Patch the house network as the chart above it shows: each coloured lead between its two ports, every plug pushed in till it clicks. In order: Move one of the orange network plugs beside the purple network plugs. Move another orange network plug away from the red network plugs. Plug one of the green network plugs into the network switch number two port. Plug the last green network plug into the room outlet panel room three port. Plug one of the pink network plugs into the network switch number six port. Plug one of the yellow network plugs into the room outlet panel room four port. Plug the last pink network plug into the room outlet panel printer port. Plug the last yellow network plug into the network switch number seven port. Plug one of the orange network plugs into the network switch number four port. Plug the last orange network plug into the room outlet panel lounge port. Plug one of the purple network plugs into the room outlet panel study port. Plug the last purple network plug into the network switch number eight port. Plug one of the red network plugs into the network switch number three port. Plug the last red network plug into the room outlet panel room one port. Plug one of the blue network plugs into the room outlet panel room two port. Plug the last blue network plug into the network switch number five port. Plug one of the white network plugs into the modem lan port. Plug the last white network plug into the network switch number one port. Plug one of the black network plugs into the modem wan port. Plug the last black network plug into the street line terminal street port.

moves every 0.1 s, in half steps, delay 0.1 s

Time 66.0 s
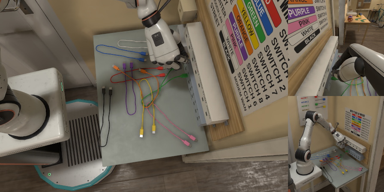C571 R534667346559581507507504400000t521556677i524574679m509561600r486557589l470556580e422559322

Rm501500500r500501500l500499500
Rt500503499m500500502r500500501l500499501
Rt500504499m500500501
Ri501496499r500500499
Rm500500499l501501499
Ri501497499
Rt500502499i500498499r499500500l501500500
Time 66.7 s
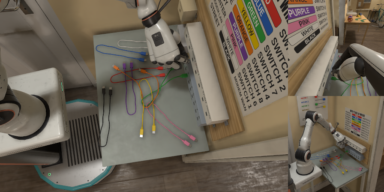C571 R534667346559581507507504400000t521556677i524574679m509562599r486558588l470557579e422559322

Rm500500502r500500502l500499502
Rt500502499i500502500m500500503r500500503l500499503
Rt500504499i500502501m500500504r500500503
Rr500500502l501500502
Rm500500502r500500502
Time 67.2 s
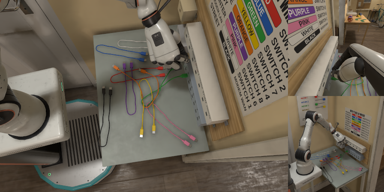C571 R534667346559581507507504400000t521555677i524573678m509561603r486558591l470556582e422559322

Rt500505498i500499499m500501500r500499500
Rm500500499r500500499l500500499
Rm500500498r500500498l500500498
Rt500504499i500501500l500500499
hold
Ri500502500
Rt500504498i500503500
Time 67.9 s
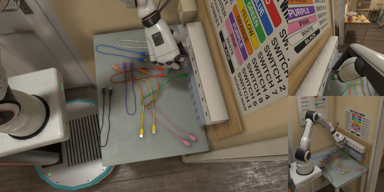C571 R534667346559581507507504400000t521554677i524571678m509562602r486557590l470556582e422559322

Rm500500501r500500501
hold
Rt500505499i500501500m500500499r500500499
Rm500500497r500501498l501501498
R494496497t500503499i500504501m500500498l501500499
R486492496t500496499i498513502m500500502r500500502l500500501
R469486494t500490499i497520502m500500505l500500503
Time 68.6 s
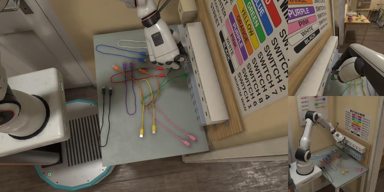C571 R533666346559581507507504400000t521554677i525571678m509562600r486558589l470556581e422558322

R451482493t500489500i498515500m500500505r500500503l500500503
R441498500500494500500t500493500i499512499r500500503
R441524509498488501500i499505499l500499501
R458558523496482502500
R483584539496474502500t500501501
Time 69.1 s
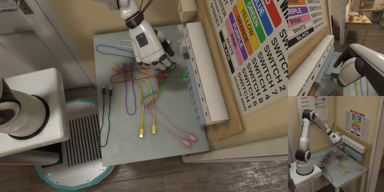C571 R520668348558581510513503401011t521544676i522590679m509562606r486558594l470556584e414554319

R492598548496468500500
R489602551497464499500
R492596541500464500500t500501500
R504598528501462502500
R525590509501468506500
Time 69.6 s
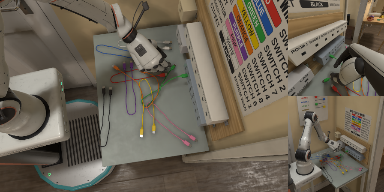C571 R518695361553582524542500409010t521544677i522590679m509562606r486558594l469555584e422562330

R545586494502476508500
R546572493501486506500
R532560501502494504500
R518540508
R508524507
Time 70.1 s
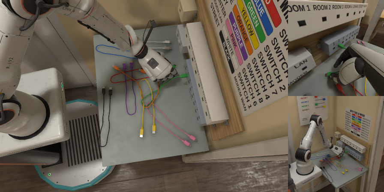C571 R527716362544584532556503417010t521545677i522590679m509562606r486558594l469555584e436574334

R502510504t500501500i501500500
hold
hold
R505498504i499501500
R508500511500498500500
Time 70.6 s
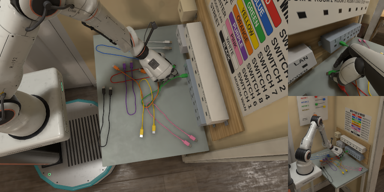C571 R528719364544584532556503417009t521546677i523589679m509562606r486558594l469555584e438577336

R505510509
R501516502
R499516498i500499500
R499514498
R499508498
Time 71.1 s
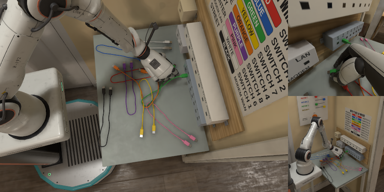C571 R529722365544584532556502417009t521546677i522590679m509562606r486558594l469555584e439580338

R499504498i500499500
R498502496
Ri499499500
Ri499498500
Ri499498499
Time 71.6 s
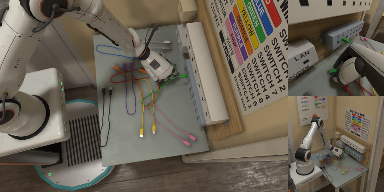C571 R529723365544584533557502418009t521546677i522588679m509562605r486558594l469555584e440581338

hold
Ri500498499
hold
Ri500501500
R499500498t499503500i500499501
Rt499505500i500497501
hold
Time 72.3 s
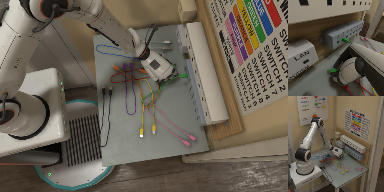C571 R529723365544584533557503418007t522546677i522586678m509562605r486558594l469555584e440581338

R499500498t500505500i501494500
Rt500504499i501495499r500500499
Rt500508498i501491497m500500496r500500497l501501498
Rt501510497i502489496m500499495r500500496l501501496
Rr500500496
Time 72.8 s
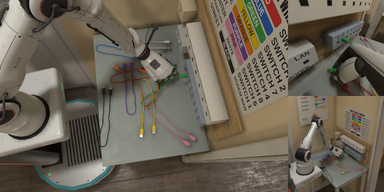C571 R529723365544584533556502417001t521550677i523583679m509562605r486558593l470555584e440581338

R499502498m500500495r500500496l501501496
Ri501490497m500500495r499500496l501501497
Rr499500496l501501497
Rm500500496r500501496l500501497
Rm500500496r500501496l500501497
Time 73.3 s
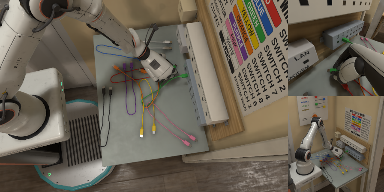C571 R529723365544584533557503418000t522551677i523582678m509561597r486557586l470557578e440581338

Rt500512496i502488496m500500496r500501496l500501497
R498496496t500513496i502487496m500500496r500501496l500501497
R498486496m500501497
R498470496t501511497i502488497m500501497r499502498l500501498
R495452496500502500500t500508498i501492498m500502498
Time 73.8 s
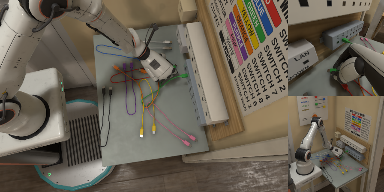C571 R529722365544584533556503417000t522551677i523582678m509562591r486559581l469559573e439580338

R490432494500508500500t500506498i501493498m500501500r499502500l500500501
R484418491502514499500t500507498r500501501
R475408484501524497500t500509497i501491497
R474406478501532497500t500511497i501490497r500500499l501500500
R478408469503536496500t501512497i502489497m500500499l501500499
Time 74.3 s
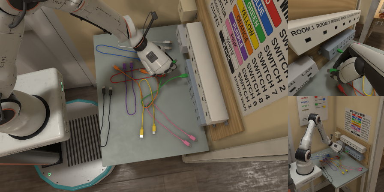C571 R525701362550583527545503410002t522550677i523582679m509564590r486561581l469559573e427566331

R483410459503538494500t501513497i502488496r500501499
R483412452503538489500t501513496i502486495r500501499
R487412450504538486500t501513496
R495418453502538483500
R507430462500534484500
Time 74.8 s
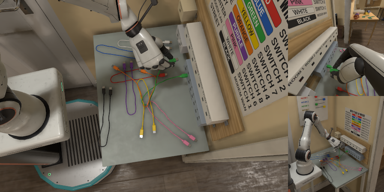C571 R521679351562577513515505401001t522551677i522582678m509564589r486561580l469559572e419558325

R529452478500526487500
R544478490499516494500
R539496497498508496500
R525500500
hold
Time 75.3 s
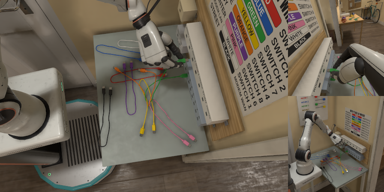C571 R529668346570571500496504400001t522551677i522582678m509564589r486561580l469559572e422561326

Rt500510497i501491497
Rt500507498i501494498
Rm500500501r500499501l501500501
R499498498m500500502r500499502l501499502
hold
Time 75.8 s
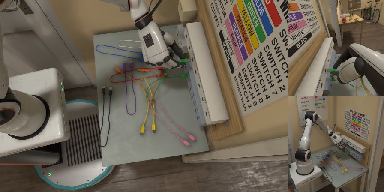C571 R530668346571571500496504400002t522550677i522582678m509564590r486561580l469559573e422561326

hold
hold
hold
hold
Rt500506498m500499501
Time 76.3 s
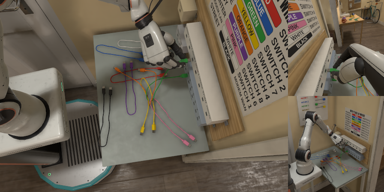C571 R530668346571571500496504400002t522551677i522583679m509564591r486560582l469558574e423561326

hold
hold
hold
hold
hold
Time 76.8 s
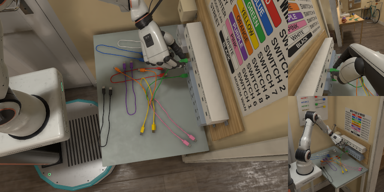C571 R530668346571571500496504400001t521550677i522582678m509563592r486560582l469558574e423561326

hold
hold
hold
hold
hold
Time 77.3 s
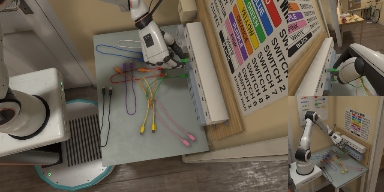C571 R530668346571571500496504400001t521550677i522582678m509563592r486560582l469558574e423561326

hold
hold
hold
hold
hold
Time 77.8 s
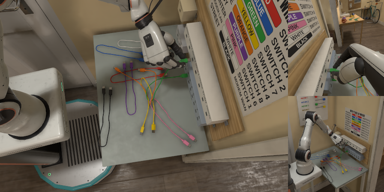C571 R530668346571571500496504400001t521550677i522582678m509563592r486560582l469558574e423561326

hold
hold
hold
hold
hold
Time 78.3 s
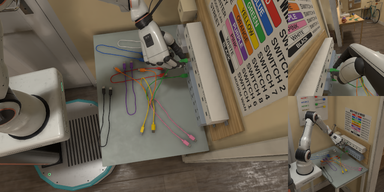C571 R530668346571571500496504400001t521550677i522582678m509563592r486560582l469558574e423561326

hold
hold
hold
hold
hold
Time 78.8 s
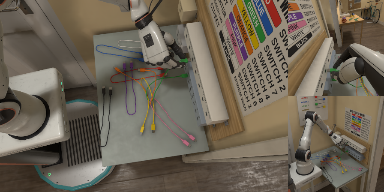C571 R530668346571571500496504400001t521550677i522582678m509563592r486560582l469558574e423561326

hold
hold
hold
hold
hold
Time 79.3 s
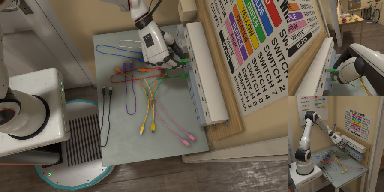C571 R530668346571571500496504400001t521550677i522582678m509563592r486560582l469558574e423561326

hold
hold
hold
hold
hold
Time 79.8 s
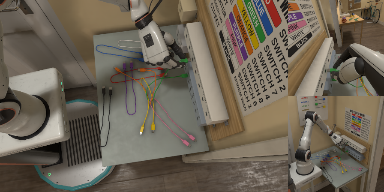C571 R530668346571571500496504400001t521550677i522582678m509563592r486560582l469558574e423561326

hold
hold
hold
hold
hold
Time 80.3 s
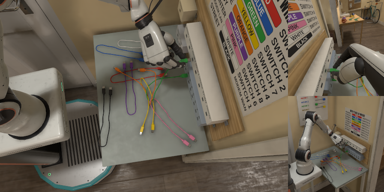C571 R530668346571571500496504400001t521550677i522582678m509563592r486560582l469558574e423561326

hold
hold
hold
hold
hold
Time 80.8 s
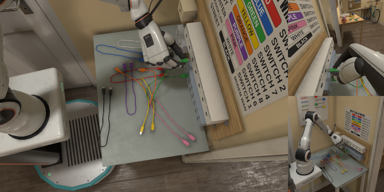C571 R530668346571571500496504400001t521550677i522582678m509563592r486560582l469558574e423561326

hold
hold
hold
hold
hold
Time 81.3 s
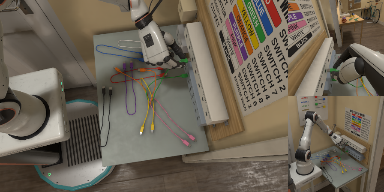C571 R530668346571571500496504400001t521550677i522582678m509563592r486560582l469558574e423561326

hold
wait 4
R501496497501500506500
R502492499501500511500
R504492500504500512500t501508498
R504494500504500512500t501507498
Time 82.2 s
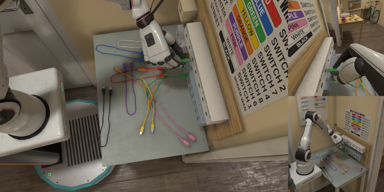C571 R531668346568574500495504400001t521550677i522582678m509563592r486560582l469558574e423560326

R502496499502500508500
R499496498
Rt500507498
hold
hold
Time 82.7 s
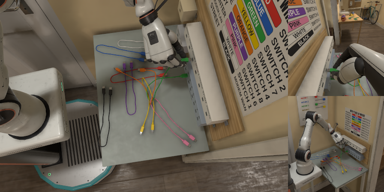C571 R531668346563577501495506400001t522550677i522583678m509563592r486560582l469558574e423560325

hold
hold
hold
R498498496498500501500
R500498496497500499500
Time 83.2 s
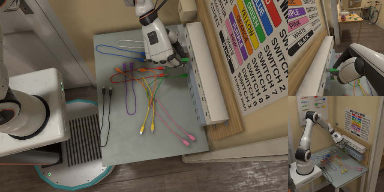C571 R531668346563577501495506400001t521550677i522583678m509563592r486560582l469558574e423560325

R503500496
R506498499
R509496500
R508496498
hold
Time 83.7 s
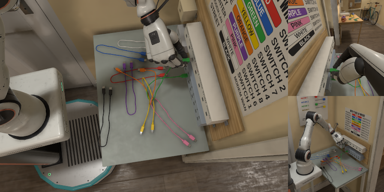C571 R533668346564577500495504400001t521550677i522583678m509563592r486560582l469558574e424561326

hold
Rt501508498i501492498m500501500
Rt501507498i501493498
Rt501508498i501492498m500500501
R502500499t502512497i502487496
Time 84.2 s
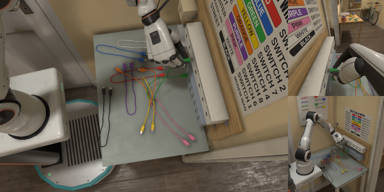C571 R533668346564577500495504400001t521551676i522583679m510563592r486560582l469558574e424561326

R506500499t502514496i502485495m500500499r499501499l500501499
R509498500t503516495i503483494m500501498r499501498
R511498499t503518494i503480493m500501497
R512500501t504521493i504478492l500500499
R512500501t504524492i504475491
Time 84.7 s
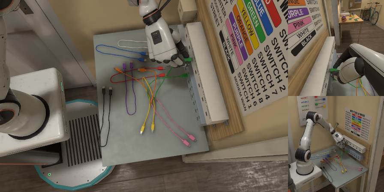C571 R534668346564577500495504400000t520552676i522582678m510564591r485561581l469559573e425562326

R514500501t505526490i505472489
R517500502t506529489i506469487r500501499
hold
R513502502t508527490
Ri506469487
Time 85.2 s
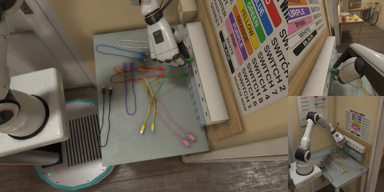C571 R536668347563577500495504400000t518554675i522583679m510564590r485561580l468559573e426563326

Rt506527490
hold
hold
hold
R501500497t505525490i505471488
R495498496t504518494i504479493
